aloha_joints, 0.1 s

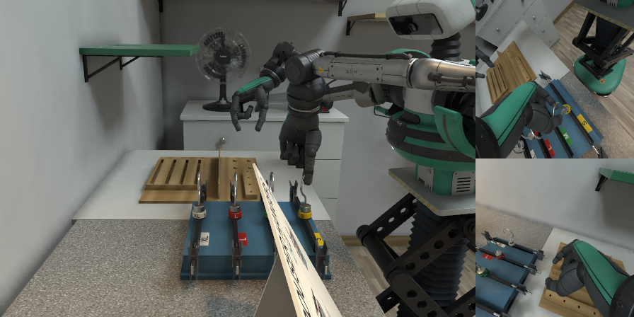R joints 71 43 -50 121 58 -81 76, 484 -34 203, 1 47 -88, 100 -1 1, 20, tips 15 23 124, 15 71 125, 6 43 74, -10 40 66, -21 39 59. L joints 127 62 -112 118 118 -77 -44, 379 190 149, 2 35 -94, 10 93 35, 4, tips 15 -33 124, 16 -60 124, 7 -44 68, -10 -41 60, -21 -40 55. Torso joints 273. Base. Camera 553 926 421, -4 -95 -30, -100 4 2
[2.212, 1.074, -1.956, 2.060, 2.053, -1.344, -0.765, 0.04, 0.015, -0.033, 0.124, 0.016, -0.060, 0.124, 0.007, -0.044, 0.068, -0.010, -0.041, 0.060, -0.021, -0.040, 0.055, 1.239, 0.746, -0.876, 2.113, 1.012, -1.418, 1.323, 0.20, 0.015, 0.023, 0.124, 0.015, 0.071, 0.125, 0.006, 0.043, 0.074, -0.010, 0.040, 0.066, -0.021, 0.039, 0.059, 0.273, 0.000, 0.000, 0.000]

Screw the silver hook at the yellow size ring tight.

[2.159, 1.015, -1.902, 2.010, 2.135, -1.483, -1.296, 0.05, 0.015, -0.033, 0.124, 0.015, -0.062, 0.125, 0.007, -0.044, 0.071, -0.010, -0.041, 0.062, -0.021, -0.040, 0.056, 1.242, 0.746, -0.873, 2.113, 1.016, -1.421, 1.323, 0.20, 0.015, 0.023, 0.124, 0.015, 0.071, 0.125, 0.006, 0.043, 0.074, -0.010, 0.040, 0.066, -0.021, 0.039, 0.059, 0.271, 0.000, 0.000, 0.000]
